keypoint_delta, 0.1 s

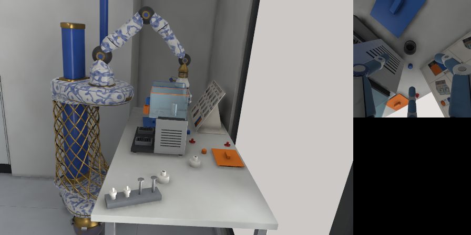R 62 446 1634, -1 100 -1, 94 1 33, 106, tips 0 -61 146, 53 30 147, -53 31 146. Base. Camera 1349, 3 32 95, 100 -9 0

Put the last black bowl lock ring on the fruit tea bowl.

R490542503499501495504500507t500500500i500500500m500500500
